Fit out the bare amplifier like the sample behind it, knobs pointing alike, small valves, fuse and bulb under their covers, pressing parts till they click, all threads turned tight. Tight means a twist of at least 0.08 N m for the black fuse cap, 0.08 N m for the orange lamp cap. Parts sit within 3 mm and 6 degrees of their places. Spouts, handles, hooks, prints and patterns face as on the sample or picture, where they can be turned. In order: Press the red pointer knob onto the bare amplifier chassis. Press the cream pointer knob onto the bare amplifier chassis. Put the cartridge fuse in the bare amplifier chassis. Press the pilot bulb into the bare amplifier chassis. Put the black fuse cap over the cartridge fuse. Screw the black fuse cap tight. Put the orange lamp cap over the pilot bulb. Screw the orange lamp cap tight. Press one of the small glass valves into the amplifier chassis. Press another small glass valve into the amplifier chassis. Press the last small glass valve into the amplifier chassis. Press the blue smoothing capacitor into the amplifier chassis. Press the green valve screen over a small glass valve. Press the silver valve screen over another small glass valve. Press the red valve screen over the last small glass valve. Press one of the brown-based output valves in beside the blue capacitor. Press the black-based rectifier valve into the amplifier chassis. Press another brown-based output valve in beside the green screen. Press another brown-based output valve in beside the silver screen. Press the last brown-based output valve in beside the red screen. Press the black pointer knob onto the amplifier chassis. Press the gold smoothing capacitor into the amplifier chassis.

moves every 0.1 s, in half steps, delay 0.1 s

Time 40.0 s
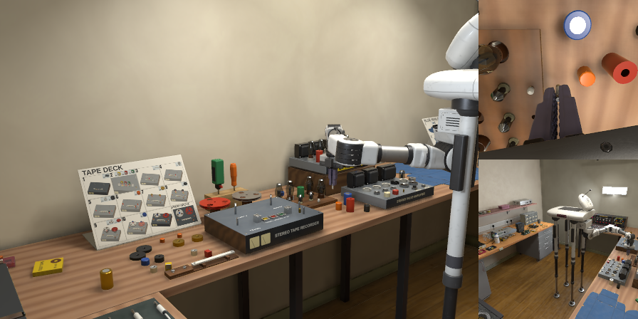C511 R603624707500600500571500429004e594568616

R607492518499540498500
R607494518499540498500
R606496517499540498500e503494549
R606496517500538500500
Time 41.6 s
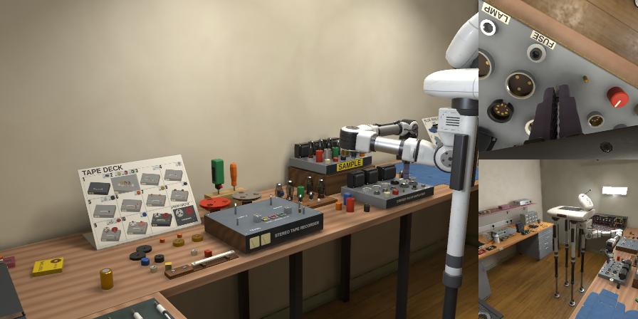C511 R687623720500600499471499404004e609566670

R553504508499520498500
R529502503
hold
R500500500502500499500
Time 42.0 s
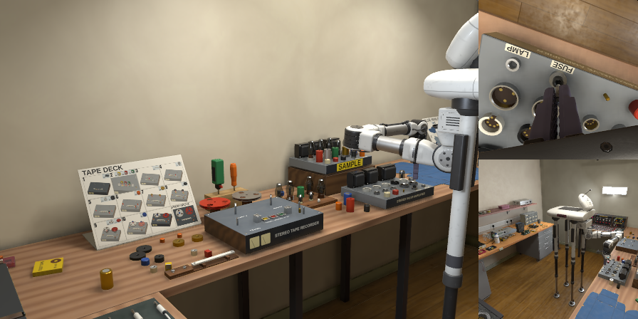C511 R696624721501600499460499408004e616567679

R498500501
hold
R500504500
R500514500
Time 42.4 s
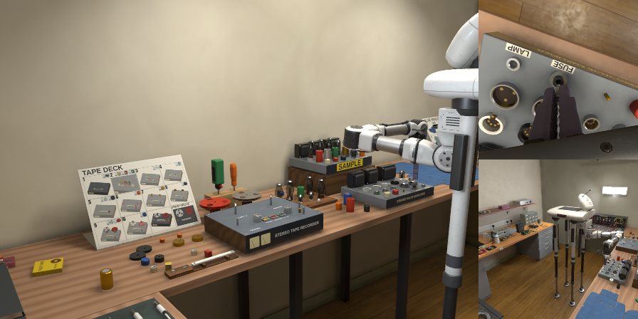C511 R696624721501600500460500408004e616567679

R500520500
R500522500
R500520500
R500520500
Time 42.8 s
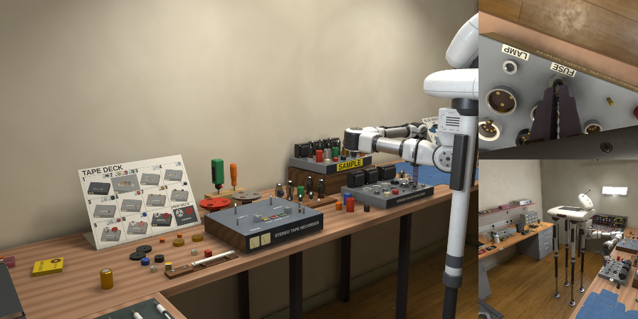C511 R696628721501600500460500408004e616569679

R500518500
R500516500
R498510501
hold
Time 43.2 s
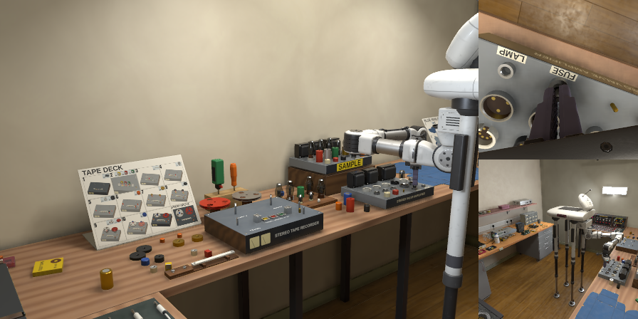C511 R696631721501600500460500408004e616571679

hold
R500502500500500500513
hold
hold
hold
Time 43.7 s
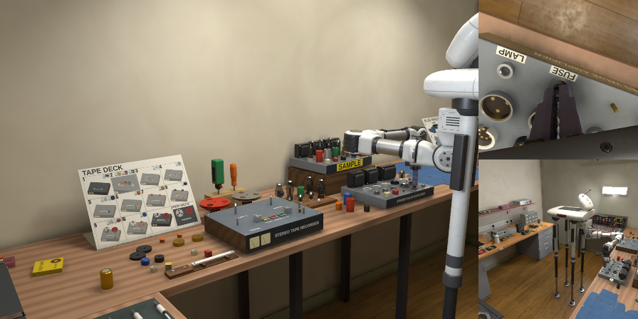C511 R696631721501600500460500408011e615571679

hold
hold
hold
hold
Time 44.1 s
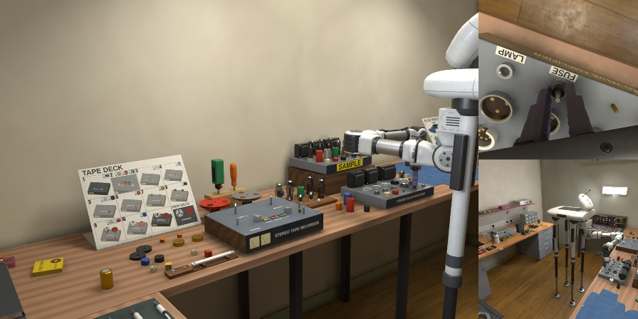C511 R696631721501600500460500408017e615571679

hold
hold
R500482500e499482498
R494462500
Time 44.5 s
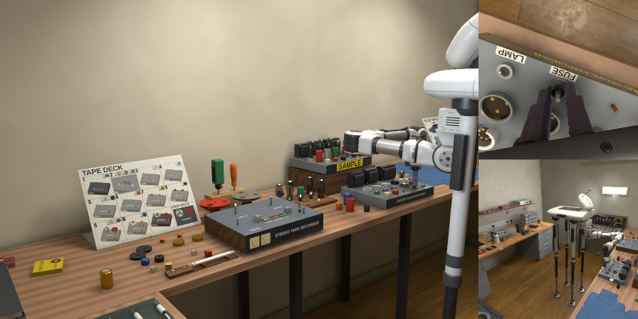C511 R696631721501600500460500408017e615571679

R469450498
R439454493500498500507
R410468492
R396482489498498501500e450492421
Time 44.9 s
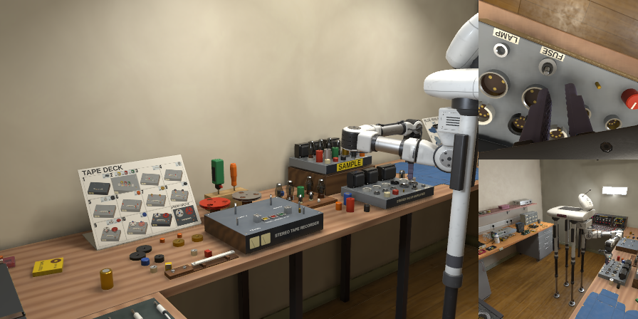C511 R688622721501600500461501408017e612567674

R387494488498498501500
R385498489500496500500
R387504488
R387506488501498502500e468508418
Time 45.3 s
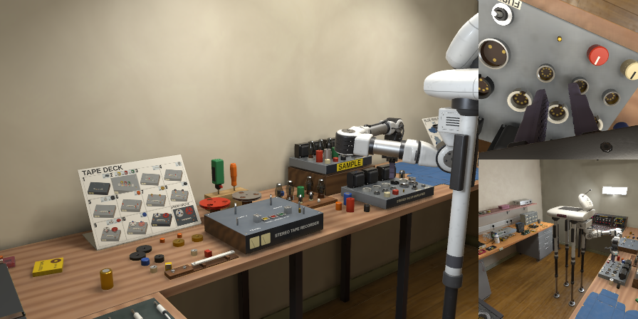C511 R666621719502600500462501407024e602567658

R387510488499498503500e475504424
R387512488e481504428
R387514488500496500500e484510431
R388514490
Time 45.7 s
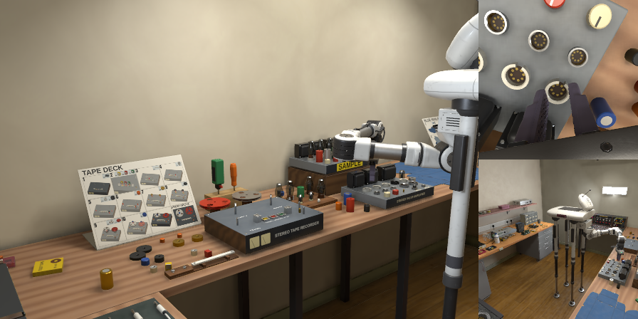C511 R644623717501600500463500407024e596569642

R388516490
R389520488501498502500
R387520488e496510458
R390522489498496501500e497504460
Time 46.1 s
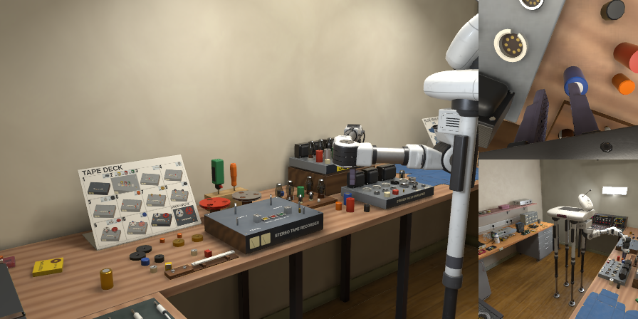C511 R621626715501600500465501406024e594573629

R390524489e498508468
R391526489e499514477
R397524491501498502500e499512481
R407528491e500512485
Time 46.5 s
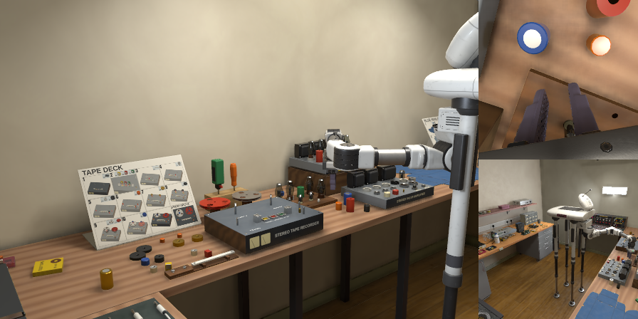C511 R599631713501600499466500406024e594574623

R429526495501498502500
R451526496501498502500
R476516499
hold
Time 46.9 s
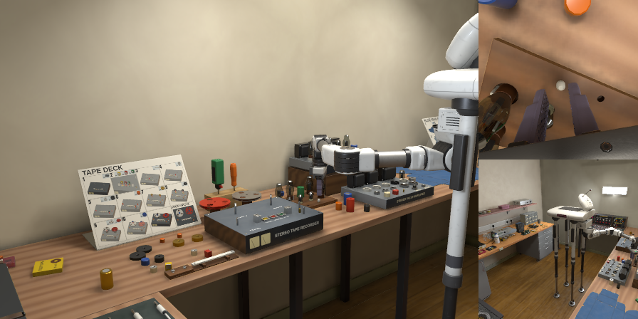C511 R586637711500600500468500405024e594577622

R500500500
hold
hold
R500518500
R502534499
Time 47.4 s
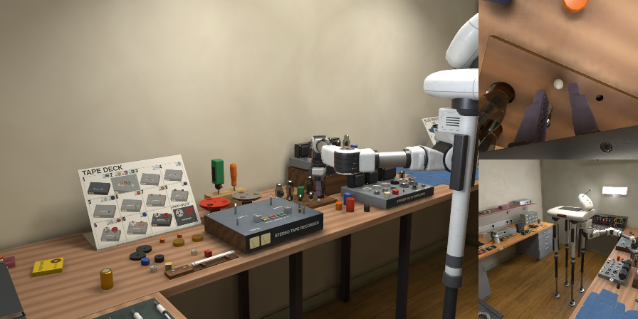C511 R586637711500600500468500405024e594578621

R502542499
R500534500
R500520500
hold
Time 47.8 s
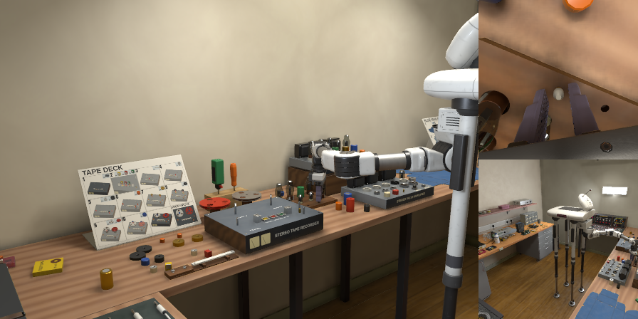C511 R586644711500600500468500405024e594581621

R500500500
hold
hold
R500500500500500500475
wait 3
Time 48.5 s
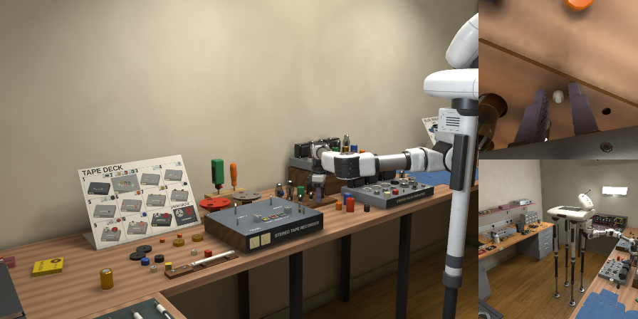C511 R586645711500600500468500405024e594582621

hold
hold
hold
hold
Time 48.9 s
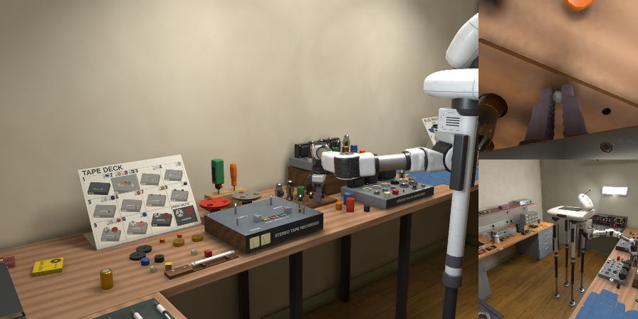C511 R586645711500600500468500405010e594582621

R500494500
R500488500
hold
hold
